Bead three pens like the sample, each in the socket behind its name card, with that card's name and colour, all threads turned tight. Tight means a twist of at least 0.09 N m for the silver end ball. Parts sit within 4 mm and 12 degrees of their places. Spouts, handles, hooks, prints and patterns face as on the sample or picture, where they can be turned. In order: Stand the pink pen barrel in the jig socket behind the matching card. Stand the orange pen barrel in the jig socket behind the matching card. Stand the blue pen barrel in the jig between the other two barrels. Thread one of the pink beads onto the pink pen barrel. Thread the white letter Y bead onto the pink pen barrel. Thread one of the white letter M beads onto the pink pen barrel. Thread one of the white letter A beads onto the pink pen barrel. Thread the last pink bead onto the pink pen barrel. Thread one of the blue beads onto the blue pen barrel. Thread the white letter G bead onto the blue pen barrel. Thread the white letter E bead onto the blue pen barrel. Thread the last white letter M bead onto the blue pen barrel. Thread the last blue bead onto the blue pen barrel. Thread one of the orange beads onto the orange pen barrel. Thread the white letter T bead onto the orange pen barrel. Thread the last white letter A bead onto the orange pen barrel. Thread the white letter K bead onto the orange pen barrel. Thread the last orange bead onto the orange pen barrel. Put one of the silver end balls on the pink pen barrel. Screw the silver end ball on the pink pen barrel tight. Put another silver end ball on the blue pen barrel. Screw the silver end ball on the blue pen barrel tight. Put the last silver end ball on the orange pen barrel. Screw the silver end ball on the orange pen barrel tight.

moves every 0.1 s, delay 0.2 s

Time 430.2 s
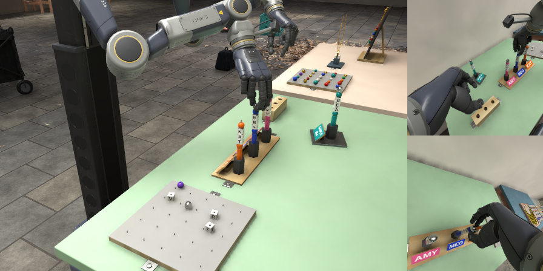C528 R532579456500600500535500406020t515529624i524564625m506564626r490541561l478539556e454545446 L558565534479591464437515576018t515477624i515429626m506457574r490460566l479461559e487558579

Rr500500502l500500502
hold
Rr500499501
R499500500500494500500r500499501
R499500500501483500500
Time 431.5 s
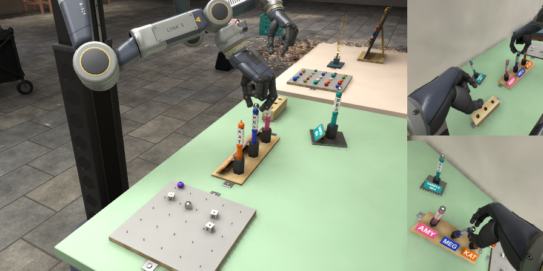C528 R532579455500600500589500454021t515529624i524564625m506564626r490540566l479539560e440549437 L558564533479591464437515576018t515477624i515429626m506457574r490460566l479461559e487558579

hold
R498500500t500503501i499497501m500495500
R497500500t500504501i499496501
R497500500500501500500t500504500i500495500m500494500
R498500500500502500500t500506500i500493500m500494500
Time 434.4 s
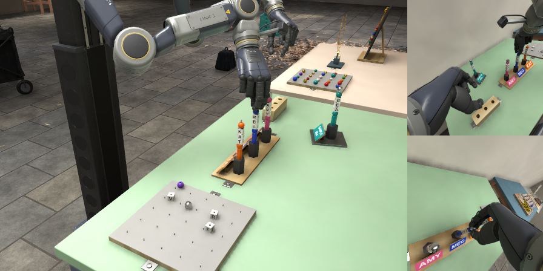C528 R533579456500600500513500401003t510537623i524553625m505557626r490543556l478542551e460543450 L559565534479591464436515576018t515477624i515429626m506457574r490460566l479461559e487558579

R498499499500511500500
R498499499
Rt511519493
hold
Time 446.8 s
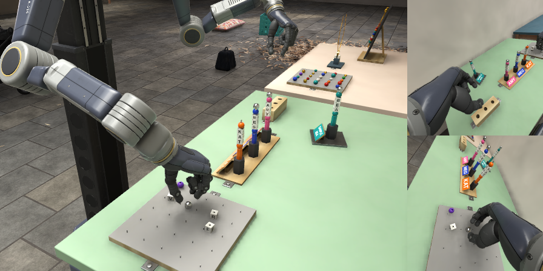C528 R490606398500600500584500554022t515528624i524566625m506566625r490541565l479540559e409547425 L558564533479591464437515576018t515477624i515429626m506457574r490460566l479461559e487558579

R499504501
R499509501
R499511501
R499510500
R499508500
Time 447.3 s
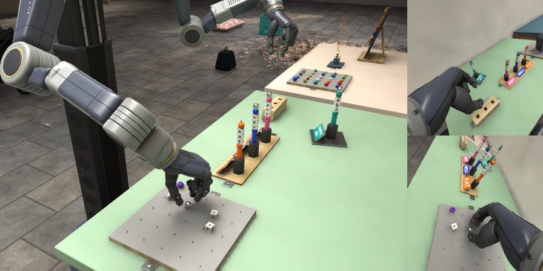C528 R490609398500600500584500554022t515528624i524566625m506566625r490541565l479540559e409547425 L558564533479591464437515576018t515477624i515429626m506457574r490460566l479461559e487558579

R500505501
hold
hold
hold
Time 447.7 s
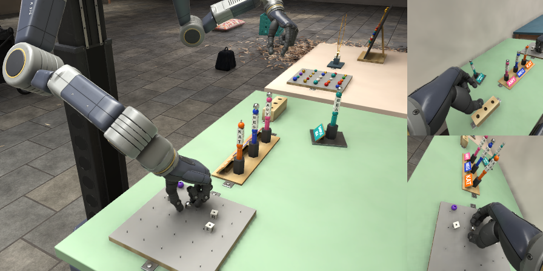C528 R490612398500600500584500554022t515528624i524566625m506566625r490541565l479540559e410548426 L558564533479591464437515576018t515477624i515429626m506457574r490460566l479461559e487558579

Rt500504500i500495500m500495500
R499499500
Rt500504500i500495500m500495500
R499500500t500503500i500495500m500495500
R499500500t500503500i500495500m500495500
Rt500503500i500495500m500494500
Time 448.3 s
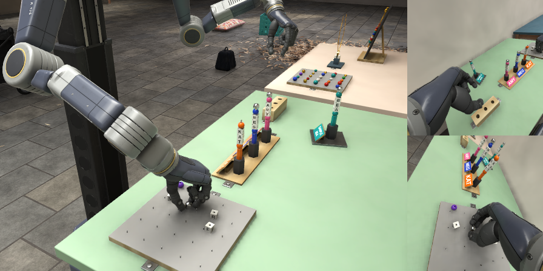C528 R490612398500600500584500554014t515532624i524561625m506561625r490541565l479540559e410548426 L558564533479591464437515576018t515477624i515429626m506457574r490460566l479461559e487558579

Rt500499500i500498500m500494500
Rt500503499i499498499m500499499
Rt501507498i499498499m500499498r500500498l500500498
Rt500506499m500501499r500500497
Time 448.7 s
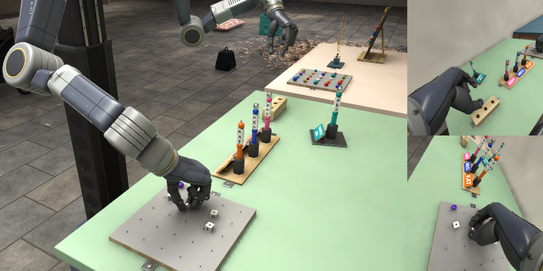C528 R490612398500600500584500554009t515532625i524557626m506556626r490541565l479540559e410548426 L558564533479591464437515576018t515477624i515429626m506457574r490460566l479461559e487558579

Ri499497499m500499499l500500497
Rm500498499r500500497
hold
hold
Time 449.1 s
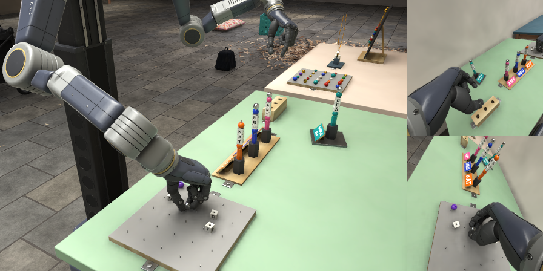C528 R490612398500600500584500554008t515534624i524557625m507557625r490541563l479540557e410548426 L558564533479591464437515576018t515477624i515429626m506457574r490460566l479461559e487558579

hold
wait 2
Rt500505498i500497499r499501499l500501499
hold
hold
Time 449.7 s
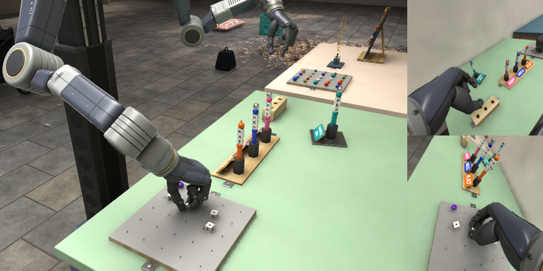C528 R490612398500600500584500554008t515534624i524557625m507556625r490541561l479540556e410548426 L558564533479591464437515576018t515477624i515429626m506457574r490460566l479461559e487558579

R499496501
R499491501
R500485502t500505499r500500499l501500499e496496495
R502478503
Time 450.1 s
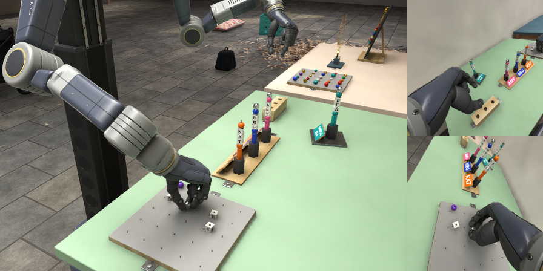C528 R490611398500600500584500554007t515534624i524556625m507556625r490541560l478541555e410548426 L558564533479591464437515576018t515477624i515429626m506457574r490460566l479461559e487558579

R507468508500501500500t500506499i499497499
R513461515500502500500
R518459521500503500500
R522461524500503500500
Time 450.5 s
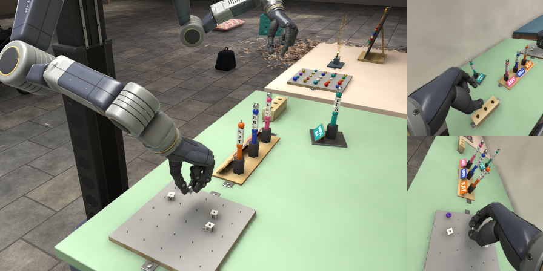C528 R492600400500600500584500554007t515534624i524556625m507556625r490541559l479541554e408547424 L558564533479591464437515576018t515477624i515429626m506457574r490460566l479461559e487558579

R525464527500502500500
R526467529500502500500e514493490
R528471532500502500500e517492490
R530476533500502500500e521493492
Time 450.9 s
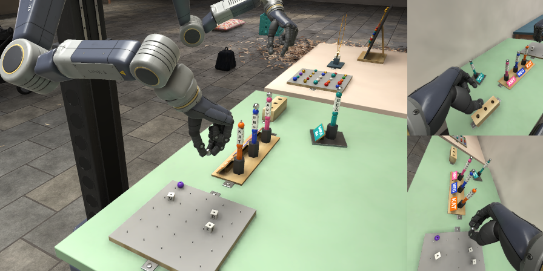C528 R502584411500600500586500550007t515534624i524556625m507556625r490541559l479541554e411545423 L558565533479591464437515576018t515477624i515429626m506457574r490460566l479461559e487558579

R531482534501502499500e524494495
R530488533500502499500
R523496526500502500500
R515501518
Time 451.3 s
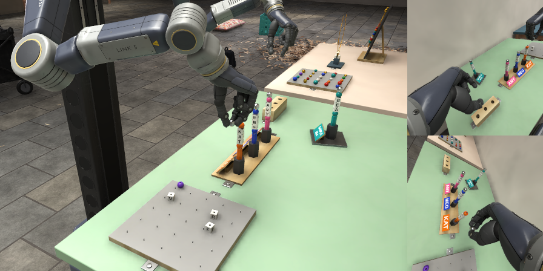C528 R516574425500600500588500548007t515534624i524556625m507556625r490541559l479541554e419542420 L558564533479591464437515576018t515477624i515429626m506457574r490460566l479461559e487558579

R508502510
R503502505
R500501501
hold
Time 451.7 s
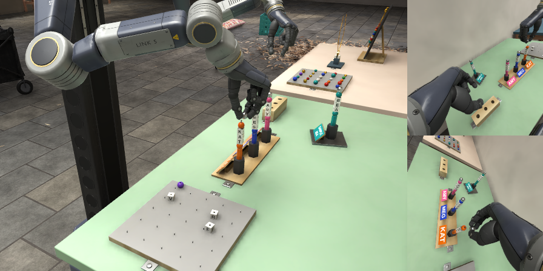C528 R522575432499600500589501547007t515534624i524557625m507556625r490541559l479541554e426542420 L558565533479591464437515576018t515477624i515429626m506457574r490460566l479461559e487558579

hold
R497500505
R495500508
R495502508
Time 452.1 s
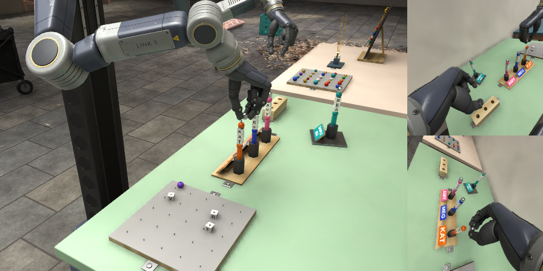C528 R522575432500600500589500546007t515534624i524557625m507556625r490541559l479541554e426542420 L558565533479591464437515576018t515477624i515429626m506457574r490460566l479461559e487558579

R496503505
R498504503
R499505501
R499505500t499506498m499498500
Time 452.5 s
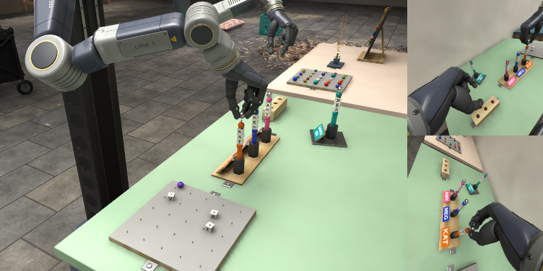C528 R521576435500600500589500546007t515534624i524557625m507556625r490541559l479541554e425543422 L558564533479591464437515576018t515477624i515429626m506457574r490460566l479461559e487558579

R499504500
R499503501
R499502501
hold
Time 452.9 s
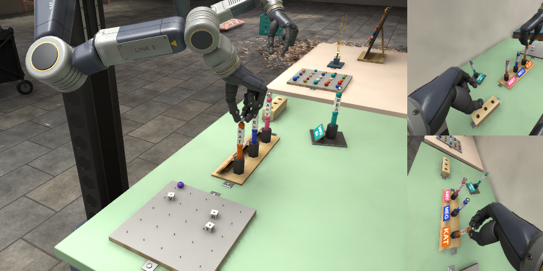C528 R521578435500600500589500547007t514534624i524557625m506557626r490541559l479541554e424544422 L558565533479591464437515576018t515477624i515429626m506457574r490460566l479461559e487558579

hold
R498501500500512500500
R498501500500526500500
R499501500500537500500
R499501500500544500500
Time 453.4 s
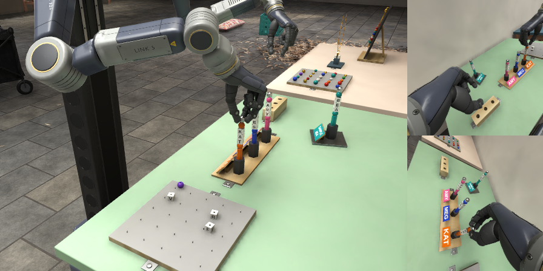C528 R521578435500600500591500541007t514535624i524556625m506557626r490541559l479541554e423545424 L558565533479591464437515576018t515477624i515429626m506457574r490460566l479461559e487558579

R499501501500547500500e502515524
R500500500499548500500
R500501499499548500500
R499501500500548500500
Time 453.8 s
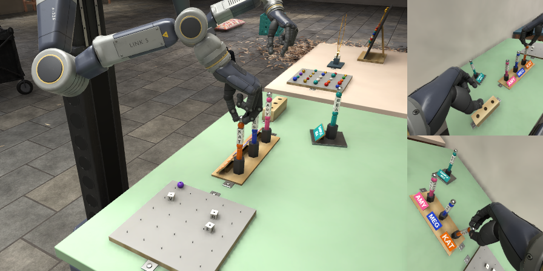C528 R521578435499600501598501481007t514534624i524556625m506557626r490541559l479541554e421552433 L558564534479591464437515576018t515477624i515429626m506457574r490460566l479461559e487558579

R498501500500548500500e532496506
R499501499499549500500
R499501499499549500500
R499500500500547500500
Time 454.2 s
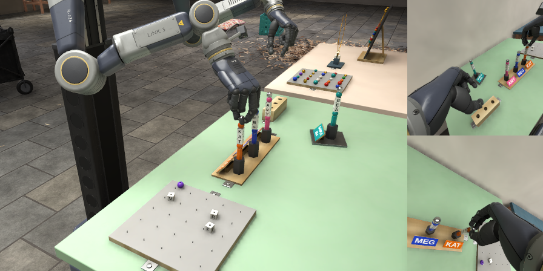C528 R521579435500600501563501422007t514534624i524556625m506556626r490541559l479541554e431553439 L558565534479591464437515576018t515477624i515429626m506457574r490460566l479461559e487558579

R499500501500540500500
R498501501500531500500e527488507
R498501500500518500500t502505499m500497499
hold
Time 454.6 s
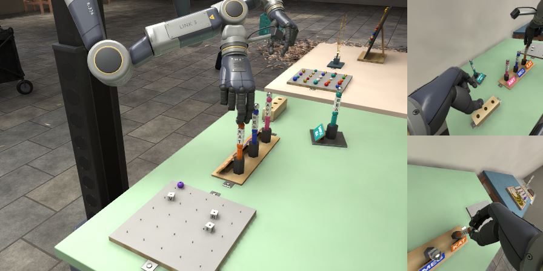C528 R521578435500600500501500400007t514534624i524556625m506557626r490541559l479541554e447549443 L558565534479591464437515576018t515477624i515429626m506457574r490460566l479461559e487558580

hold
R498500500500499500500t501504499i500498499m500498499
R499500500500496500500t500502500i500499500m500499500
R499501500500485500500t499499500i500501500m500501500
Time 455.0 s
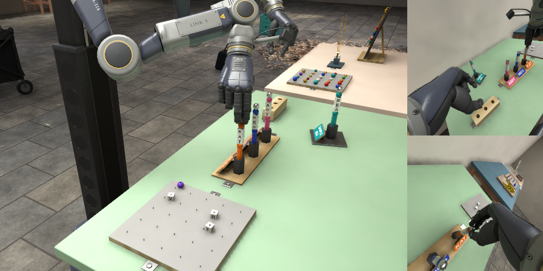C528 R521578435500600500485500401007t515534624i524556625m506556626r490541559l479541554e451547444 L558564534479591464437515576018t515477624i515429626m506457574r490460566l479461559e487558579

R498501499500472500500t499498500i500502500m500503500
R497501499500460500500t500497500i500504500m500504500
R498500500500451500500t500496500i500505500m500505500e458513490
R498499500500447500500i500506500m500506500r500500502l500500502
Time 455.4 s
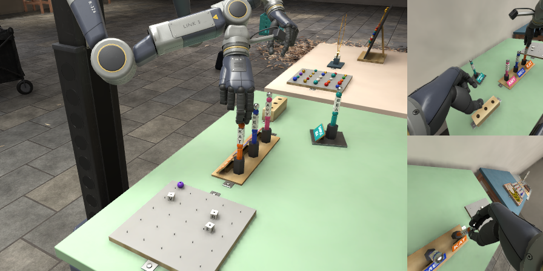C528 R521579435500600500507500400009t514533624i524557625m506557625r490541559l479541554e446549442 L559565534479591464436515576018t515477624i515429626m506457574r490460566l479461559e487558579

R498499500500447500500t500499500r500498503l500500503e459508493
R498499500500447499500r500498503
R499499500500446499500r500499503e474496485
R499499500500446499500l500500502
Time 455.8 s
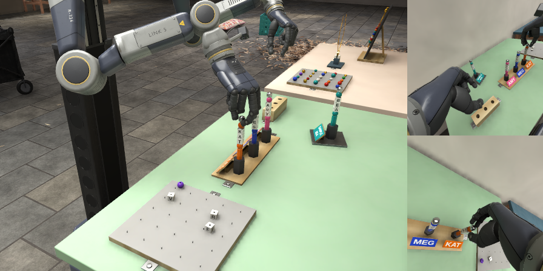C528 R520579435499600500574501432020t514529624i524564625m506564625r490541561l478540556e428554439 L558564533479591464437515576018t515477624i515429626m506457574r490460566l479461559e487558579

R499500499500447500500r500500502
R499500498501447500500r500500502
R499499498501447500500l500499501
R499499499501446500500r500501501
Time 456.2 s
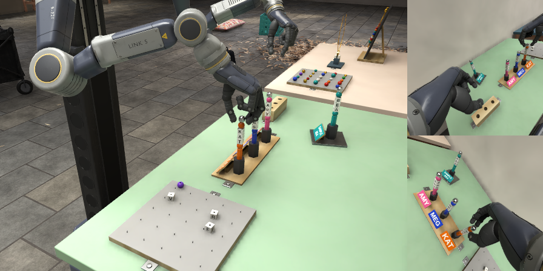C528 R520579435500600499600500506020t514529624i524564625m506564626r490539564l478540558e420550430 L558564534479591464437515576018t515477624i515429626m506457574r490460566l479461559e487558579

R499499500500446500500
R500498500500446500500l501499501
R500498501501448500500
R500498501501456499500
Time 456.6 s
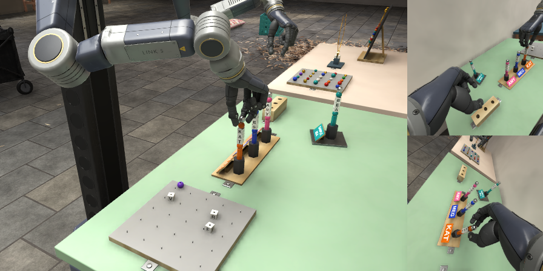C528 R520579435499600499566501576020t514529624i524565625m506564626r490540566l478540559e430538418 L558564533479591464437515576018t515477624i515429626m506457574r490460566l479461559e487558579

R500498501500466499500
R499498500500480500500
hold
R498500500
